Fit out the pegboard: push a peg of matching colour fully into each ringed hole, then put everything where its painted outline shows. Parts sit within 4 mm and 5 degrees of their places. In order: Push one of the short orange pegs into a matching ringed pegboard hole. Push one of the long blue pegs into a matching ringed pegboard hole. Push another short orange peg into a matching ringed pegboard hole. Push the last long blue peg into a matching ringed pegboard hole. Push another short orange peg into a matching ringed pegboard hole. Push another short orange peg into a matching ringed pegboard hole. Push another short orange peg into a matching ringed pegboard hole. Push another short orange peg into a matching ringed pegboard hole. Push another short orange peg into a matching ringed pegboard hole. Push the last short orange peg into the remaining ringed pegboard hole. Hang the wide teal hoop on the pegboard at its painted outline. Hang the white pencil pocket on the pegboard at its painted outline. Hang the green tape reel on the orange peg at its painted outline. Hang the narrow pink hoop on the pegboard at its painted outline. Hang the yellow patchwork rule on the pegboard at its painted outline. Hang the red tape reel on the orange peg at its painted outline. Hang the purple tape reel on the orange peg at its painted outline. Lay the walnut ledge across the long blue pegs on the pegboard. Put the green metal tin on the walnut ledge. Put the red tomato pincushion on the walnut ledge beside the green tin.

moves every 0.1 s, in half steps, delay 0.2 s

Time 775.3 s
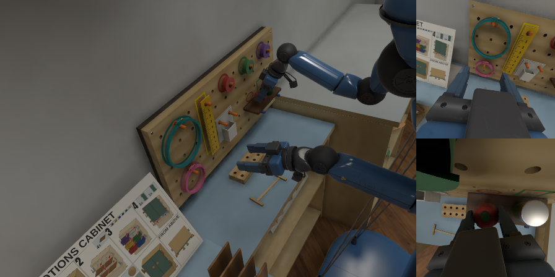C539 R523685539454587518535500594053e615661490 L501662426413524544545500589069e621655362

R489524509500500503500
R495520504
R500514500500500500513
hold
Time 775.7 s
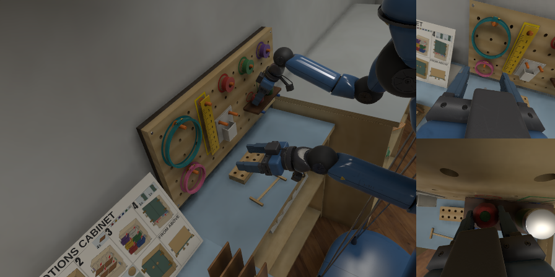C539 R520691542453586517535500594053e614660490 L500662426413524544545500589069e621655362

R500502500
hold
hold
hold
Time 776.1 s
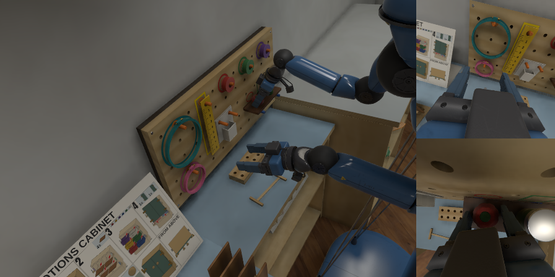C539 R520692541453586518535500594066e614660490 L501662426413524544545500589069e621655362

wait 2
R506484498
R512466495
R519446494
R525432492501500502500
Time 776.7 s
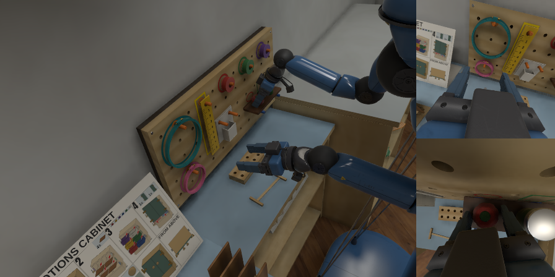C539 R521689541453586518535500594066e614661490 L501662426413524544545500589069e621655362

R541432489506504510500
R556440486510508521500
R571450484515514529500
R582460485521518537500
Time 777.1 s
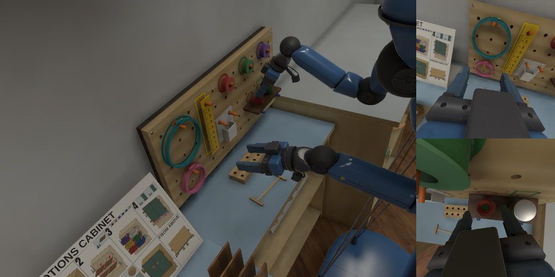C539 R529675539449583521537499593066e621663487 L500662426413524544545500589069e621655362

R589470484524522543500
R589476486524524543500
R591480489525522542500
R593482491527522540500
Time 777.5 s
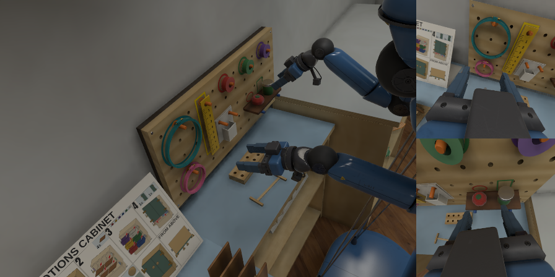C539 R544668536434565539548497587066e641667473 L501662426413524544545500589069e621655362

R588484492523522536500
R578486493519518528500
R559488494513512518500
R539492496506506510500
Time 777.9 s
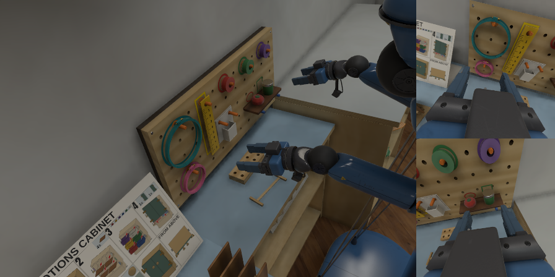C539 R567663534428532561564499576066e674659449 L501662426413524544545500589069e621655362

R520496499
R506500500
hold
hold
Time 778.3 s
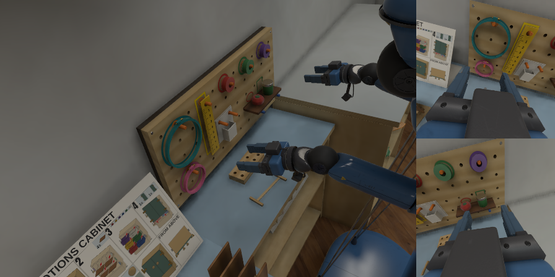C539 R574662533428524565567500574066e678655444 L501662426413524544545500589069e621655362

hold
hold
hold
hold
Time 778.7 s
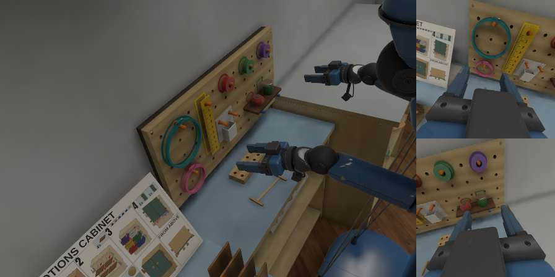C539 R574662533428524565568500574066e678655444 L501662426413524544545500589069e621655362

hold
hold
hold
hold
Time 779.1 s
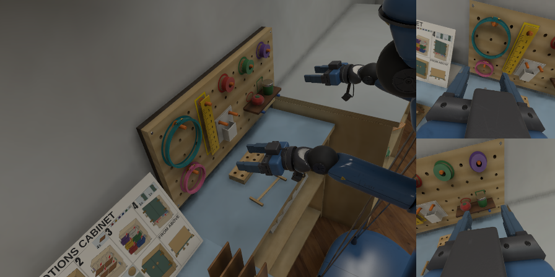C539 R574662533428525565568500574066e678655444 L501662426413524544545500589069e621655362

done
